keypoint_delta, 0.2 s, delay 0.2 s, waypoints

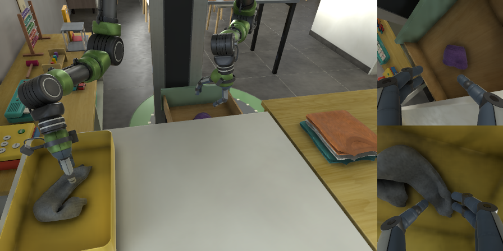R -310 591 489, 0 100 0, -51 0 86, 44, tips 0 -31 145, 12 30 147, -12 30 147. L 102 597 898, -41 89 20, 80 45 -39, 66, tips 0 42 145, 12 -41 147, -12 -41 147. Base. Camera 1416, 3 64 77, 100 -4 0

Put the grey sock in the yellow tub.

R501490504505500492494501510t500495500i500504500m500505500 L501500500504501498496497502t500500500i500500500m500500500 B500500500
